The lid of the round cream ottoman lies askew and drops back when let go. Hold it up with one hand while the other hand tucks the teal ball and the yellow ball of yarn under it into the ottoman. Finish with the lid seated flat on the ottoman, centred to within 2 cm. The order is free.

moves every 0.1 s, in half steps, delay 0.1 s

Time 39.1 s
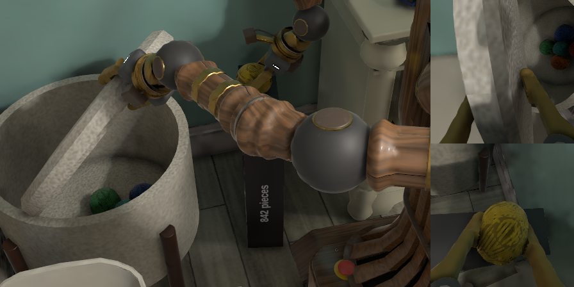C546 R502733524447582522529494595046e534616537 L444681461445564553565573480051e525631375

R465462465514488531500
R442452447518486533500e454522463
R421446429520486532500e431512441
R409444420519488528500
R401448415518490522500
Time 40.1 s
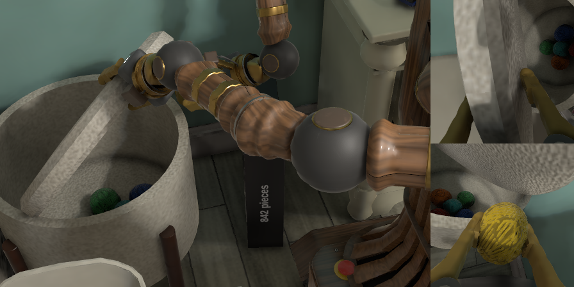C546 R469717496421555526518479596046e516618517 L444681461445564553565573480052e525631375

R425512443501470495500
R447522460495462491500
R463526471489456490500
R471528476487454489500
R473530472487454489500
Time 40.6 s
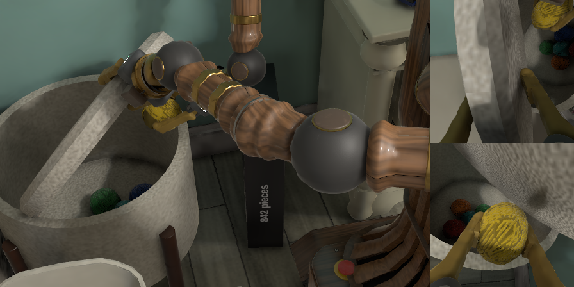C546 R454720485419559506493481598046e512618510 L444681461445564554565573480052e525631374

R470532467488452488500
R465534458489452490500
R460538450492452491500
R451544436495452491500
R446548427499454491500
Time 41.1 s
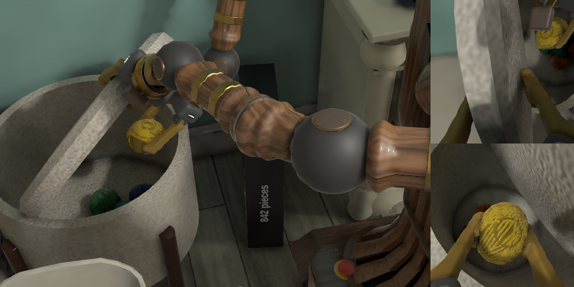C546 R446729475428564473459491591046e514624515 L444681461445564554565573480051e525631374

R452544433503462493500
R461536444507472496500
R470530451508478498500
R471528452509482499500
R465544458517486497500e514620447
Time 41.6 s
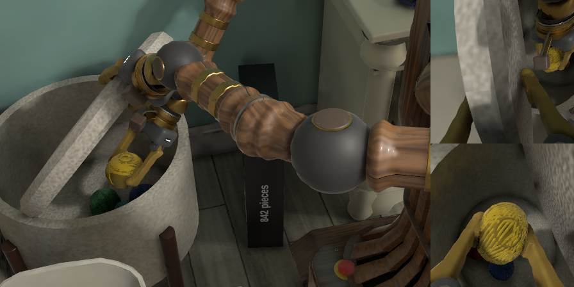C546 R435738462440568458437491577046e513641510 L444681461445564554565573480052e525631374

R459564460527488495500e509624403
R476580480532494487500e500604381
R502584511538502482500e496574383
R525570545536508478500e497544415
R538554570534512479500
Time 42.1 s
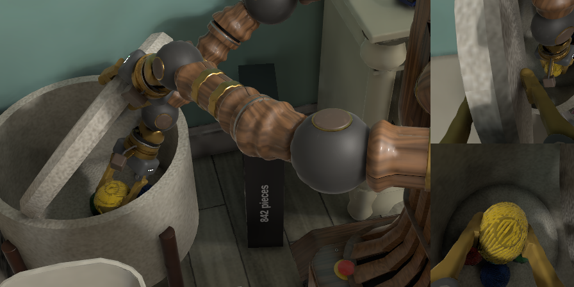C546 R428754459448580470431482570046e514660495 L444681461445564554565573480051e525631374

R543536574526514482500
R540522565521512485540
R531508542513508490540
R520498521507504496540
R514492508503502498538
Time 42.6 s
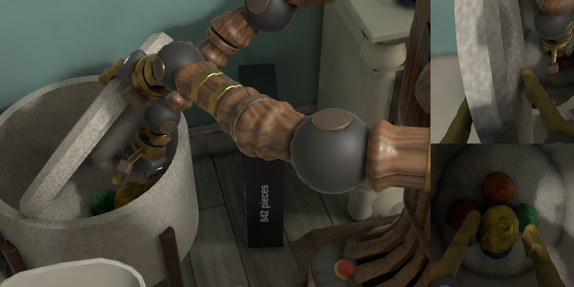C546 R434763472457589487434479572071e514661491 L444681461445564554565573480051e525631374

R512490500
hold
hold
hold
hold
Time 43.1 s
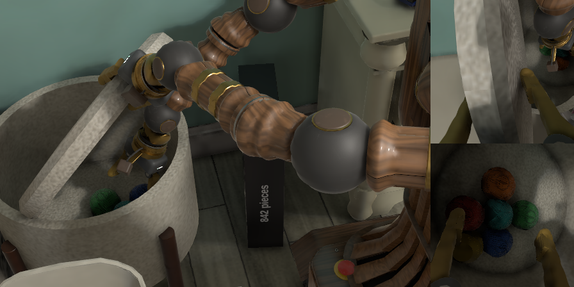C546 R434763473458590489435479573100e514661491 L444681461445564554565573480052e525631374

hold
hold
hold
R511486495
hold
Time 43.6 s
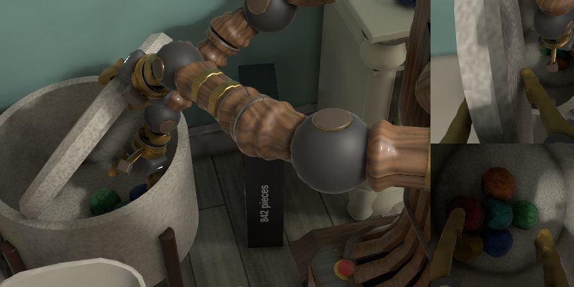C546 R434763473458590488435479573100e514661491 L444681461445564554565573480052e525631374

R511486495
hold
hold
hold
hold
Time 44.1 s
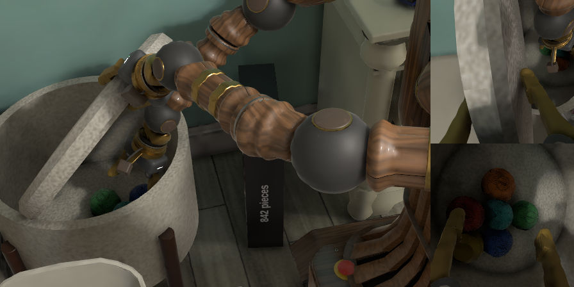C546 R434763472458590488435479573100e513660491 L444681461445564554565573480052e525631375

R495474465494494509500
R480458433484490517500
R471440410474486523500
R476426414469486526500
R496410444464490525500
R520394476461498524500
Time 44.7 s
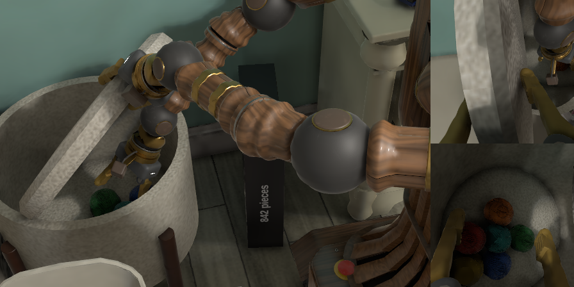C546 R429756460450583475432481571100e513660491 L444681461445564554565573481052e525631374

R547388511460504520500
R566390539464510515500
R580398559470516512500e535422610
R590406567475518508500
R597416567479518508500
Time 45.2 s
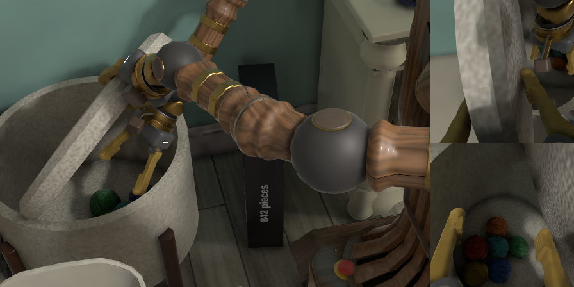C546 R436736464438566457437490577100e516643514 L444681461445564554565573480052e525631375

R600422568483518506500
R607430564490518504500
R614440559500516500500
R622452554510514494500
R628460553519514489500e541430533 L503486493e501510502
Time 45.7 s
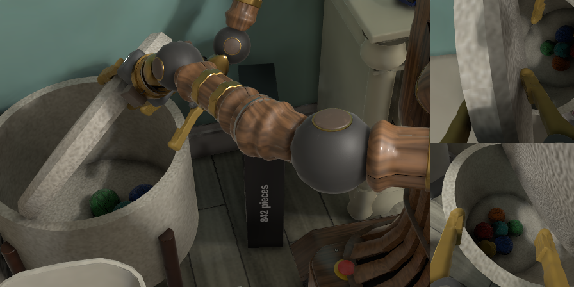C546 R457721478430559460448496585100e531628534 L444681461444563554565573481052e525631375

R629462555524510485500e542426526 L518496487507496515500e495512473
R626460561525508483500e547426523 L539514479509496523500
R625460567521506485500e553424522 L557534474509500530500
R621460567518506487500 L568546470507502531531
R609466563514506492500 L574556471506504529500
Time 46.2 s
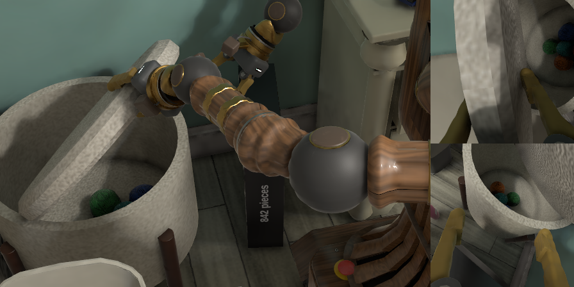C546 R483713489434570474453488588100e545613543 L449685459439557555558579483052e523634367

R591476552510506494500 L576566475503506528500
R560486536 L571570478502506527500
R533492520 L569574479500504523500
L563578480498504520500
L555580483496502516500e549592484
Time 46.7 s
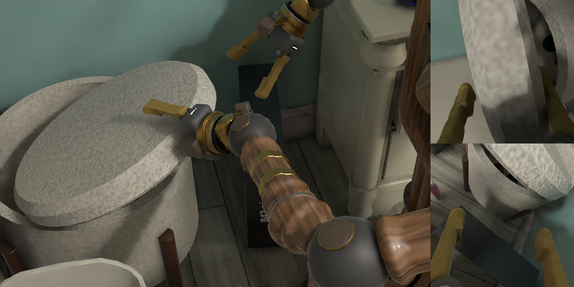C546 R499708498436574481455484588100e553603545 L463699453430542558540590483083e529656353

L547578485497502514500
L538576486495502510500
L531568490495502508500
L524560493495502508500
L519550493
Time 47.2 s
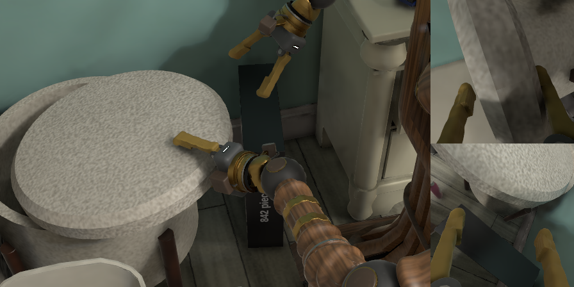C546 R499708498436575481456484588100e553602545 L472716450427536558530593480083e538673351

L516540495497500502517
L510524496
L508510498497500499500
hold
L505498497498502501500
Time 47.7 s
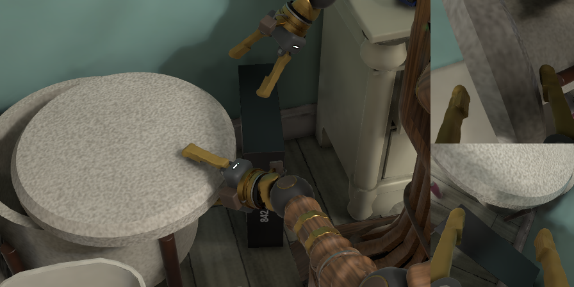C546 R499708498436575481456484588100e553602545 L474725449426535558527594479100e543678352

L528488485500510500500
L557478474500518500500
L577460476500522500500
L580444493500524500500
L565438514500520500500
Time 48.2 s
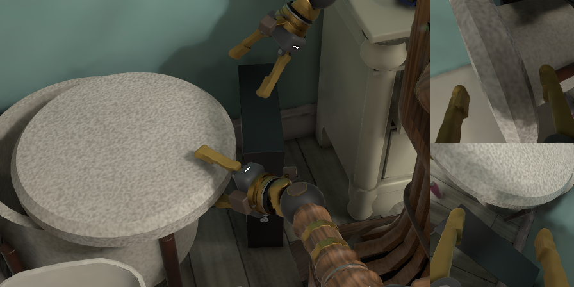C546 R499708498436575481456484588100e553602545 L482722446431535563526594477100e542676344

L546442528500514500500e481472495
L525462525
L512478516
hold
L503496501
